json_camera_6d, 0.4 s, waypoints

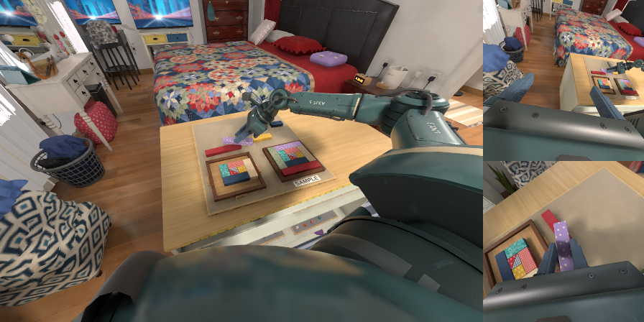R -13 -93 623, -67 48 57, 9 -71 70, 27. L -352 79 -5, -17 -32 93, 98 -13 13, 110. Base. Head -30 46. Camera 1261, 0 -70 -72
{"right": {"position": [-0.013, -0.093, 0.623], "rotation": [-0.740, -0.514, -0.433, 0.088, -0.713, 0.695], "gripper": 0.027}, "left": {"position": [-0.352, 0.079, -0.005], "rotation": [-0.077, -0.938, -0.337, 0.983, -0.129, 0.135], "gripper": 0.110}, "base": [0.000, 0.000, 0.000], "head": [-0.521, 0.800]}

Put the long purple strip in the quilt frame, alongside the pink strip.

{"right": {"position": [-0.026, -0.057, 0.594], "rotation": [-0.728, -0.360, -0.584, -0.201, -0.702, 0.683], "gripper": 0.000}, "left": {"position": [-0.352, 0.079, -0.005], "rotation": [-0.077, -0.938, -0.337, 0.983, -0.129, 0.135], "gripper": 0.110}, "base": [0.000, 0.000, 0.000], "head": [-0.520, 0.800]}
